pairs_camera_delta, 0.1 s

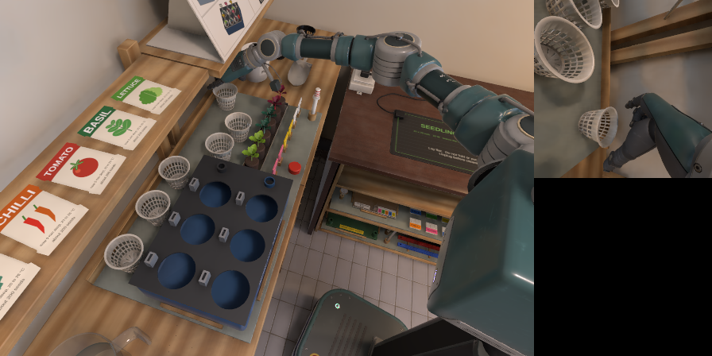R -131 -311 984, -30 2 95, -90 33 -29, 72, tips 15 -12 123, 15 105 124, 6 44 74, -10 40 66, -21 39 60. Base. Camera 731, 5 -59 -81

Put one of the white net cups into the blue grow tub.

position x=-6 y=-3 z=+7 rotation rx=+0.9 ry=-0.5 rz=-0.5 grip=-1 thumb thumb_x=+0 thumb_y=+0 thumb_z=+0 index index_x=+0 index_y=+0 index_z=+0 middle middle_x=+0 middle_y=+0 middle_z=+0 ring ring_x=+0 ring_y=+0 ring_z=+0 little little_x=+0 little_y=+0 little_z=+0 | base forward=+0 left=+0 turn_left=+0.0
